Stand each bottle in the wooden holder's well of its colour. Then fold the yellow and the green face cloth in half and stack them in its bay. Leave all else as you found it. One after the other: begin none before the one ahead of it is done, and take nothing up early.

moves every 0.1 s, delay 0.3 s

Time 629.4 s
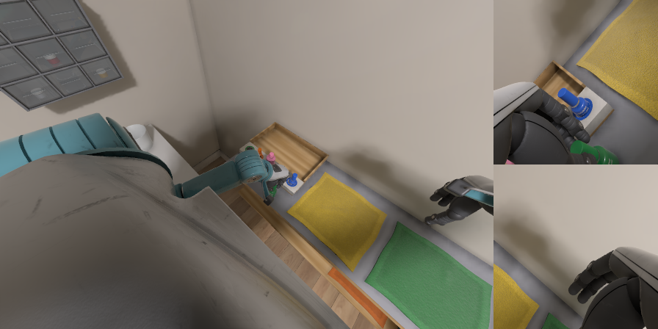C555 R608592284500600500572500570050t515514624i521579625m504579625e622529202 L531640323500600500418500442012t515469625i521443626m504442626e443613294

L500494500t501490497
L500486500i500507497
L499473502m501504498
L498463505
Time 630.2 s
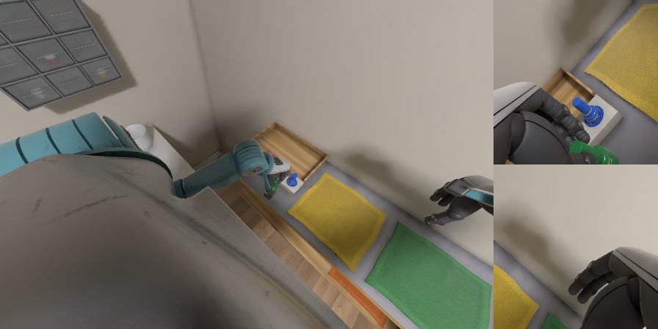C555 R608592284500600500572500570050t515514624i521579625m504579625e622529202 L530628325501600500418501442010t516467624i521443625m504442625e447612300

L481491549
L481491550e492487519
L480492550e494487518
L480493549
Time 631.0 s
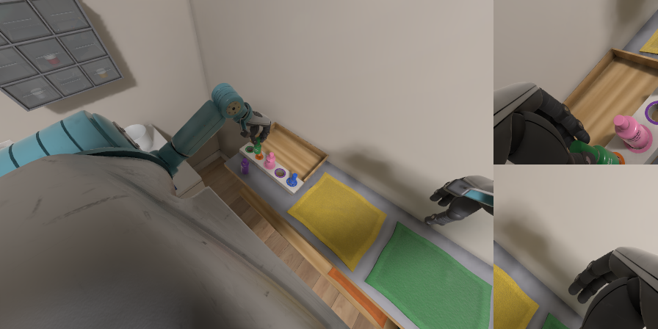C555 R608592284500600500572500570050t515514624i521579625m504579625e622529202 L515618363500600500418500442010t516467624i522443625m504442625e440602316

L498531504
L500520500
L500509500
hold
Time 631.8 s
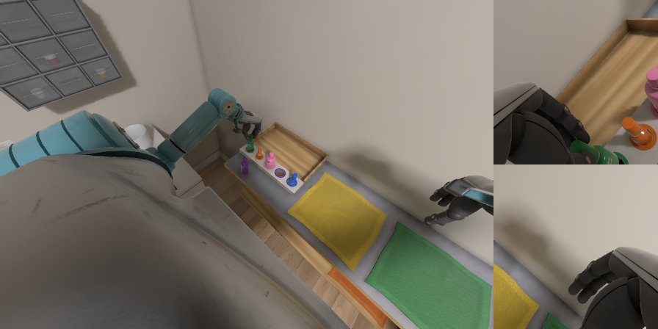C555 R608592284500600500572500570050t515514624i521579625m504579625e622529202 L510630376500600500418500442010t516467624i521443625m504442625e439602317

L499505501
L498510501
L499513500
L500514500
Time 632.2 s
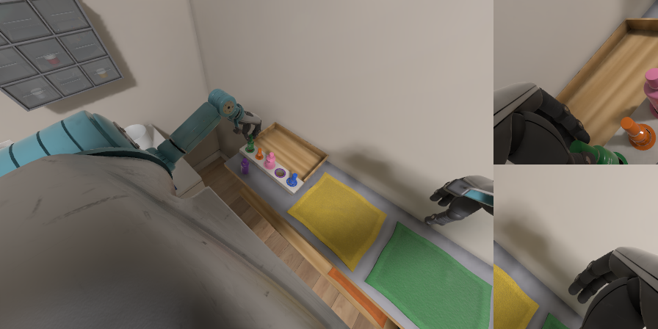C555 R608592284500600500572500570050t515514624i521579625m504579625e622529202 L509631376500600500418500442010t516467624i522443625m504442625e439602316

L500514500
L500512499
L500507500
hold
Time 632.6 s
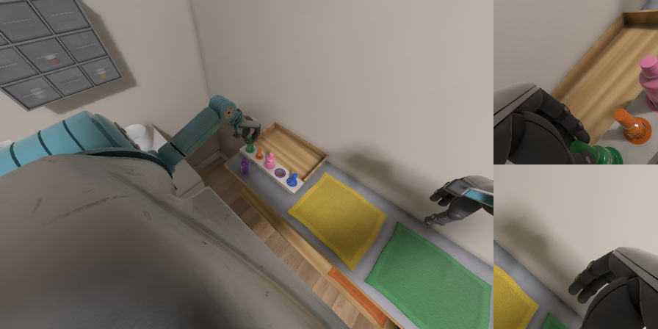C555 R608592284500600500572500570050t515514624i521579625m504579625e622529202 L509637377500600500418500442010t516467624i521443625m504442625e439603315

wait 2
L500499500t500495498i500503499m500502499
L500498500t500499500i500501500m500501500
Lt500501500i500499500m500499500
L500498500t500501500i500498500m500498500
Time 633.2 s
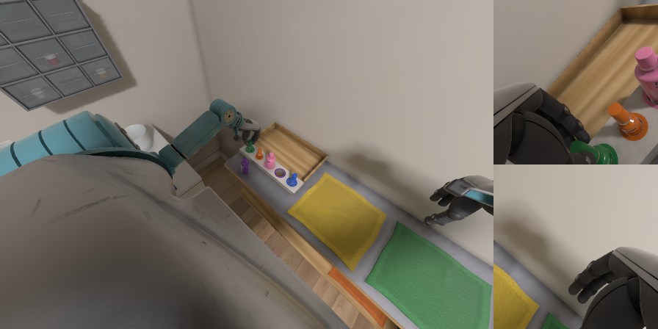C555 R608592284500600500572500570050t515514624i521579625m504579625e622529202 L509639377500600500418500442010t516467624i522443625m504442625e439603314

L500495500t500502500i500497500m500497500
L499489498t500503500i500497500m500497500
L498481490t500507500i500491500m500491500
L496477480e492501494
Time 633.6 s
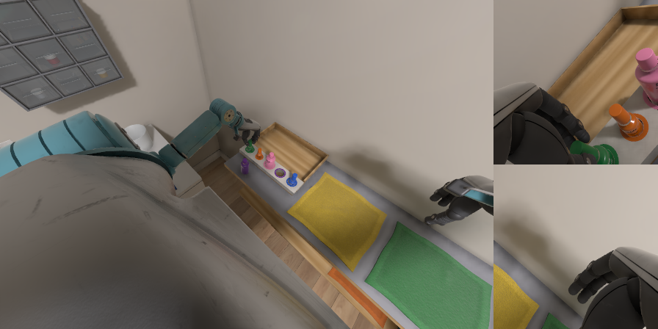C555 R608592284500600500572500570050t515514624i521579625m504579625e622529202 L509638376500600500418500442014t515469624i522441625m504440625e439603314

L494484468t500503500i499493500
L492494458t500501500
L491499457
L492500461
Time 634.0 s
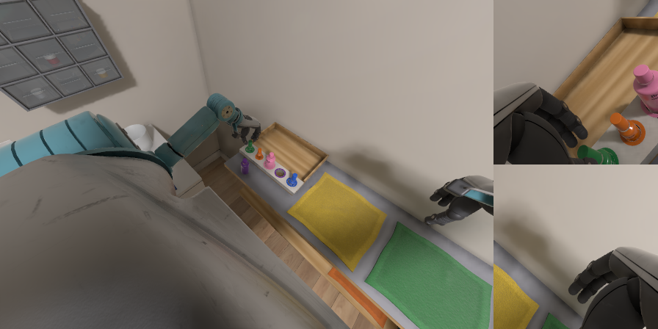C555 R608592284500600500572500570050t515514624i521579625m504579625e622529202 L508630371500600500418501442028t515475624i522433625m504432625e435603311

L495500473
L497500484
L499501493
hold
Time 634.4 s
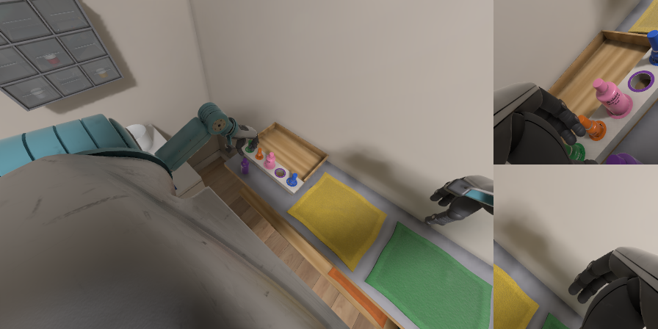C555 R608592284500600500572500570050t515514624i521579625m504579625e622529202 L505629353500600501418501442030t515476624i521431625m504431625e428605301

hold
L500500500
hold
L499504499
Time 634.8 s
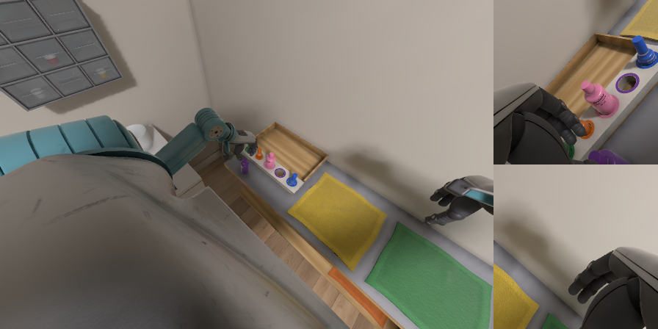C555 R608592284500600500572500570050t515514624i521579625m504579625e622529202 L504629351500600500418500442030t515476624i521431625m504431625e428605300

L499508499
L499514499
L499517499t500498500i500502500m500503500
L499515499t500495500i500504500m500505500
L500511500i500504500m500505500
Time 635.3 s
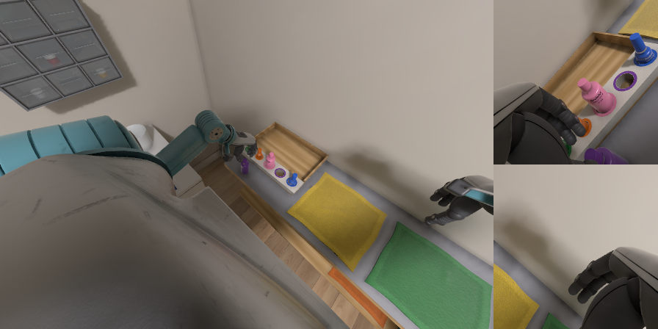C555 R608592284500600500572500570050t515514624i521579625m504579625e622529202 L504632350500600500418500442030t515476624i521431625m504431625e427605299

L500506500t500496500i500504500m500505500
L500502500t500497500i500504500m500505500
Lt500497500i500504500m500505500
Lt500497500i500505500m500505500
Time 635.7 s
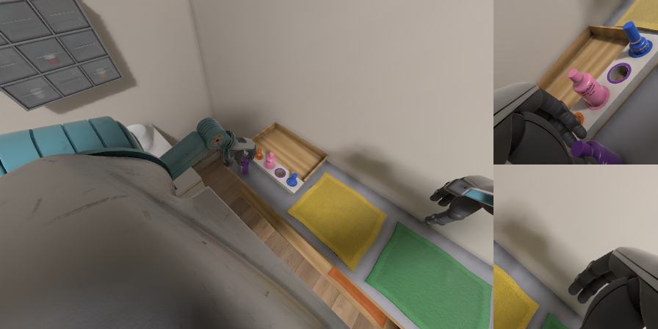C555 R608592284500600500572500570050t515514624i521579625m504579625e622529202 L504637350500600500418500442021t515471624i521435625m504436625e427606296

Lt500497500i500505500m500505500
Lt500501500i500505500m500500499
Li500505500m500499499
Lt500497499i500501499m500502499
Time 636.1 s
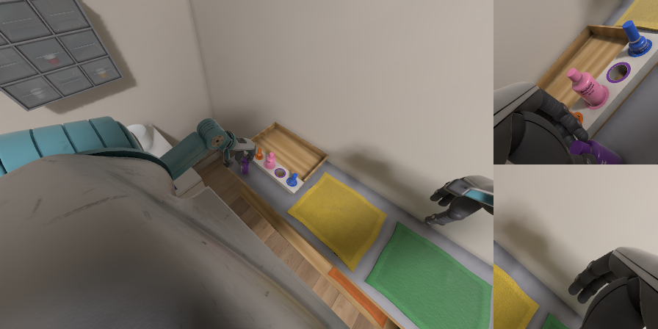C555 R608592284500600500572500570050t515514624i521579625m504579625e622529202 L503638350500600500418500442014t516469624i521440625m504441626e427606296

L500499500t500492498i500502498m500504499
L500494500i500501499m500504500
L500487500t500494499
L501475500t500494499i500503500m500504499
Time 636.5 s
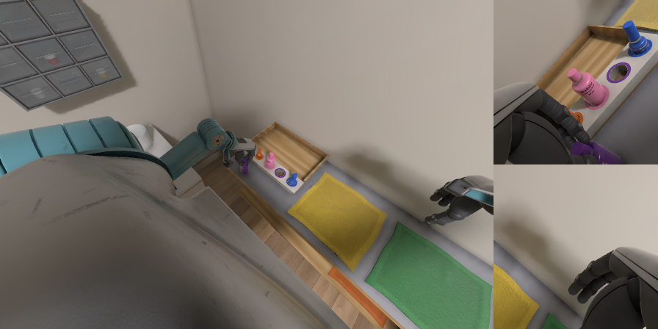C555 R608592284500600500572500570050t515514624i521579625m504579625e622529202 L503637350500600500418500442012t515469624i521442625m504442625e427606296

L504465500t500493499i500504499
L516463498t500493498e518500524
L530466495t500492498m501505498e532503528
L542474493t500491497i499504498
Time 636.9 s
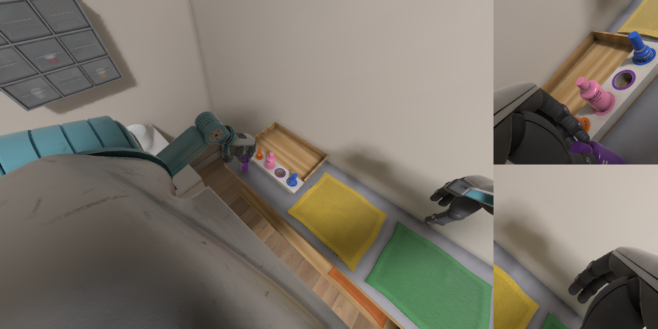C555 R608592284500600500572500570050t515514624i521579625m504579625e622529202 L504630350500600500418500442011t516468624i521442625m504442626e427605298

L547481492t500490497i499505498m500506497
L548484492m500506497
L548486492
L544497492
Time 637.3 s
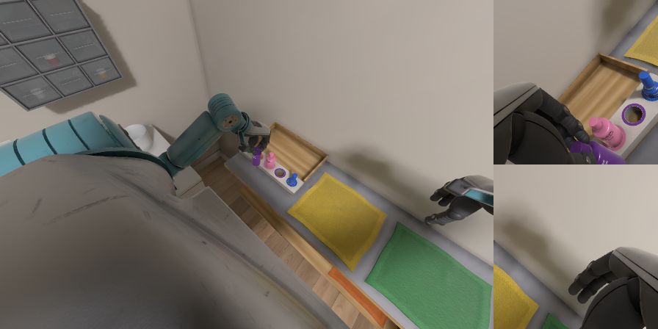C555 R608592284500600500572500570050t515514624i521579625m504579625e622529202 L518617348500600500418500442011t516468624i521443625m504442626e438606309

L538511493
L523526496
L508534499
L500530500
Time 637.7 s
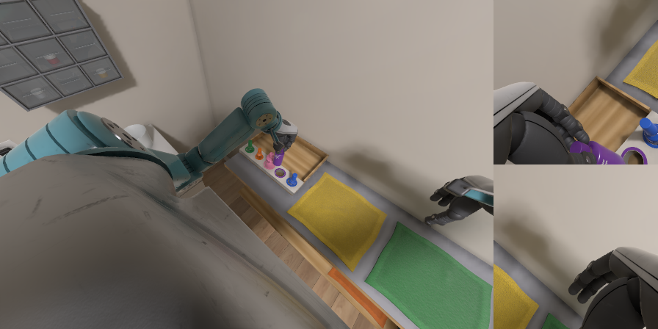C555 R608592284500600500572500570050t515514624i521579625m504579625e622529202 L537614345500600500418500442010t516468624i521443625m504442626e458606316

L498519500
L499509500
hold
hold
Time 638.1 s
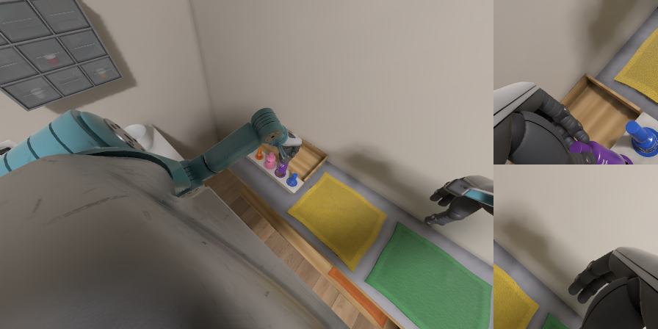C555 R608592284500600500572500570050t515514624i521579625m504579625e622529202 L541626344500600500418500442010t516468624i521443625m504442626e459609312

hold
L500505502
L500511504
L499514503
L499515501
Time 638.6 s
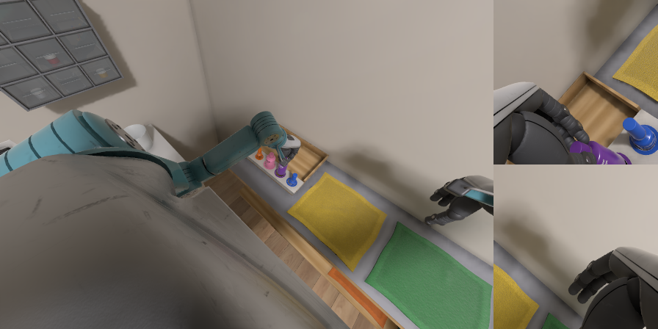C555 R608592284500600500572500570050t515514624i521579625m504579625e622529202 L541628344500600500418500442010t516468624i521443625m504442626e458609311

L500514500
L500512499
L500507499
hold
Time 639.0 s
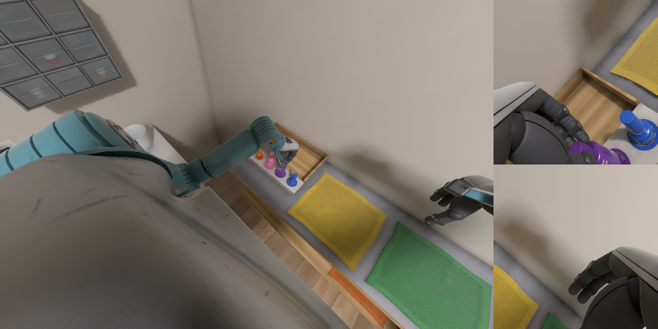C555 R608592284500600500572500570050t515514624i521579625m504579625e622529202 L541634345500600500418500442010t516468624i521443625m504442626e456610309

hold
L500500501
hold
hold
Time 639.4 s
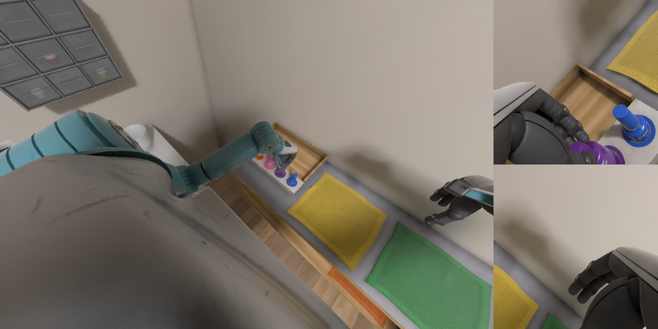C555 R608592284500600500572500570050t515514624i521579625m504579625e622529202 L541636345500600500418500442010t516468624i521443625m504442625e456610308

Lt499491497i500504499m501506497
hold
L500500500
R500501500 Lt499493498i500503499m500505498
